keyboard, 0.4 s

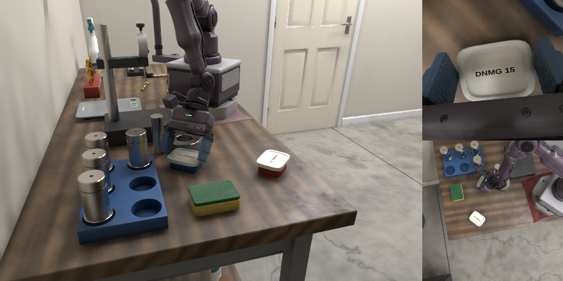R -65 356 676, -23 80 -56, -93 0 38, 86. Camera 400, 0 43 90, 100 0 0

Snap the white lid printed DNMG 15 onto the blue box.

> r14 x13
